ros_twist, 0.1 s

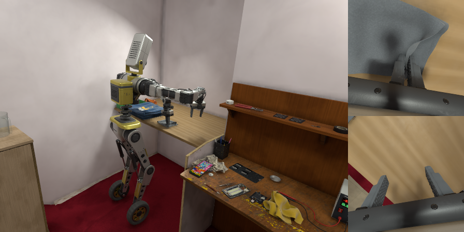R 399 -357 980, 7 16 -98, 91 -41 0, 70. L 322 -102 842, 1 -16 -99, 10 -98 16, 7. Base. Camera -772 -1416 1492, 63 71 -32, 76 -65 6

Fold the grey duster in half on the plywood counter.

right_twist: {linear: {x: 0.000, y: 0.000, z: 0.000}, angular: {x: 0.00, y: 0.00, z: 0.00}}
right_gripper: {position: 0.070}
left_twist: {linear: {x: -0.002, y: 0.015, z: -0.001}, angular: {x: 0.00, y: 0.00, z: 0.00}}
left_gripper: {position: 0.006}
cmd_vel: {linear: {x: 0.000, y: 0.000}, angular: {z: 0.00}}
